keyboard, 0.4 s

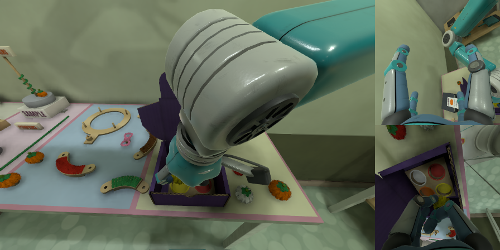R 0 240 137, -12 96 25, -91 -1 -42, 33, tips 0 -7 123, -17 0 79, 0 39 123, -32 0 123. L 8 -164 181, 89 38 26, 28 -1 -96, 126, tips 0 73 123, 73 0 123, 0 -73 123, -73 0 123. Base. Head 0 40. Camera 1096, 0 64 76, 100 0 0

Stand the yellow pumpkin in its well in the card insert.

R> a2 f33 w4 x15
